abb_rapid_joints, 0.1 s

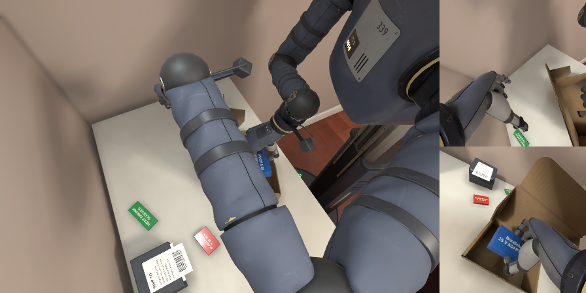R joints 22 6 -77 120 -7 -104 72, 298 89 144, -10 9 -99, 99 11 -9, 35, tips 16 13 114, 15 80 114, 6 45 63, -10 43 56, -22 42 51. L joints 85 44 -82 111 88 -59 -1, 486 63 337, 1 2 -100, -37 93 1, 71, tips 15 12 123, 15 -105 124, 6 -43 74, -10 -40 66, -21 -39 60. Torso joints 875. Base. Camera 411 423 776, 0 -52 -85, -100 1 0
T_ROB_R: MoveAbsJ [21.6,5.7,-76.8,119.9,-6.8,-104.1,72.1], vmax, fine, tool0;
T_ROB_R: g_MoveTo 34.8;
T_ROB_R: Set_thumb [16.3,12.6,113.9];
T_ROB_R: Set_index [15.2,80.2,114.3];
T_ROB_R: Set_middle [6.1,44.7,62.7];
T_ROB_R: Set_ring [-10.2,42.8,56.2];
T_ROB_R: Set_little [-22.0,41.9,51.1];
T_ROB_L: MoveAbsJ [84.8,43.8,-82.1,111.4,87.8,-59.2,-1.0], vmax, fine, tool0;
T_ROB_L: g_MoveTo 71.2;
T_ROB_L: Set_thumb [15.3,11.9,123.1];
T_ROB_L: Set_index [15.3,-105.5,123.6];
T_ROB_L: Set_middle [6.2,-43.2,74.4];
T_ROB_L: Set_ring [-9.7,-40.2,66.2];
T_ROB_L: Set_little [-21.5,-39.2,59.7];
Set_torso [874.9];
Set_base [0.0,0.0,0.0];

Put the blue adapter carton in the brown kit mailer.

T_ROB_R: MoveAbsJ [21.2,0.8,-82.3,110.5,-16.2,-105.1,75.4], vmax, fine, tool0;
T_ROB_R: g_MoveTo 19.8;
T_ROB_R: Set_thumb [17.2,24.4,112.4];
T_ROB_R: Set_index [16.1,69.7,112.4];
T_ROB_R: Set_middle [6.1,44.8,62.6];
T_ROB_R: Set_ring [-10.6,42.3,55.6];
T_ROB_R: Set_little [-21.6,41.9,51.2];
T_ROB_L: MoveAbsJ [84.8,43.7,-82.1,111.4,87.7,-59.2,-0.9], vmax, fine, tool0;
T_ROB_L: Set_thumb [16.0,11.4,123.3];
T_ROB_L: Set_index [15.4,-104.8,123.9];
T_ROB_L: Set_ring [-9.8,-40.2,66.3];
T_ROB_L: Set_little [-21.3,-39.2,59.8];
Set_base [-0.1,0.0,0.0];
